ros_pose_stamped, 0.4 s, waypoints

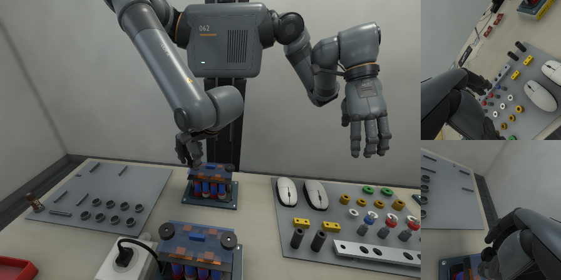R 469 -71 859, 0 0 -100, -67 -74 0, 32, tips 17 23 124, 26 71 125, 6 71 125, -13 40 67. L 438 347 945, -13 27 -96, -98 11 16, 96, tips 17 13 122, 29 -106 123, 6 -107 125, -18 -107 121. Base. Camera 885 38 1190, -85 -10 -52, -11 99 -2
right_pose: {position: {x: 0.4694, y: -0.0709, z: 0.8589}, orientation: {x: 0.932, y: -0.361, z: -0.001, w: 0.000}}
right_gripper: {position: 0.0316}
right_thumb: {thumb_x: 0.0167, thumb_y: 0.0229, thumb_z: 0.1237}
right_index: {index_x: 0.0257, index_y: 0.0708, index_z: 0.1249}
right_middle: {middle_x: 0.0056, middle_y: 0.0712, middle_z: 0.1252}
right_ring: {ring_x: -0.0131, ring_y: 0.0404, ring_z: 0.0668}
left_pose: {position: {x: 0.4381, y: 0.3466, z: 0.9452}, orientation: {x: -0.653, y: 0.742, z: 0.143, w: 0.041}}
left_gripper: {position: 0.0960}
left_thumb: {thumb_x: 0.0169, thumb_y: 0.0127, thumb_z: 0.1220}
left_index: {index_x: 0.0291, index_y: -0.1060, index_z: 0.1235}
left_middle: {middle_x: 0.0056, middle_y: -0.1069, middle_z: 0.1246}
left_ring: {ring_x: -0.0180, ring_y: -0.1070, ring_z: 0.1210}
base: {forward: 0.0000, left: 0.0000, turn_left: 0.000}

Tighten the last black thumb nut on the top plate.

right_pose: {position: {x: 0.4694, y: -0.0699, z: 0.8594}, orientation: {x: 0.988, y: -0.154, z: -0.003, w: -0.001}}
right_gripper: {position: 0.0319}
right_thumb: {thumb_x: 0.0173, thumb_y: 0.0229, thumb_z: 0.1237}
right_index: {index_x: 0.0261, index_y: 0.0714, index_z: 0.1249}
right_ring: {ring_x: -0.0134, ring_y: 0.0404, ring_z: 0.0656}
left_pose: {position: {x: 0.4375, y: 0.3462, z: 0.9455}, orientation: {x: -0.653, y: 0.742, z: 0.143, w: 0.041}}
base: {forward: 0.0000, left: 0.0000, turn_left: 0.001}
